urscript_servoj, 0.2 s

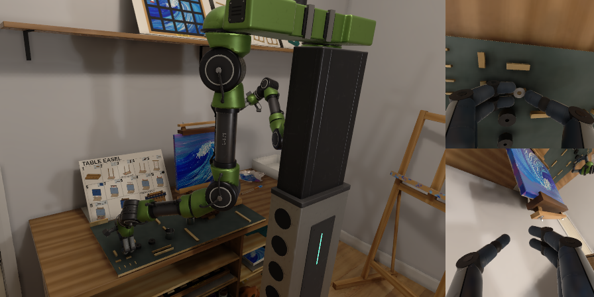R joints 25 27 108 25 -91 -123, 653 -314 486, 42 69 -58, -68 67 31, 30, tips 0 -25 146, 12 23 146, -12 23 146. L joints 41 -9 83 45 -44 114, 406 415 19, 14 0 -99, 99 0 14, 13, tips 0 15 129, 12 -14 131, -12 -15 130. Torso joints 754. Base. Camera -619 762 773, 75 -59 -29, -61 -79 6
servoj([0.4387, 0.4799, 1.8871, 0.4281, -1.5799, -2.1431]) # right
rq_move(194) # right
set_thumb([0.000, -0.025, 0.146]) # right
set_index([0.012, 0.023, 0.146]) # right
set_middle([-0.012, 0.023, 0.146]) # right
servoj([0.7189, -0.1599, 1.4543, 0.7881, -0.7668, 1.9884]) # left
rq_move(229) # left
set_thumb([0.000, 0.015, 0.129]) # left
set_index([0.012, -0.014, 0.131]) # left
set_middle([-0.012, -0.015, 0.130]) # left
set_torso([0.754])
set_base([0.000, 0.000, 0.0000])

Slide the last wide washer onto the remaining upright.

set_thumb([0.000, -0.024, 0.146]) # right
servoj([0.7182, -0.1596, 1.4519, 0.7902, -0.7645, 1.9856]) # left
rq_move(232) # left
set_thumb([0.000, 0.013, 0.129]) # left
set_index([0.012, -0.012, 0.131]) # left
set_middle([-0.012, -0.013, 0.130]) # left
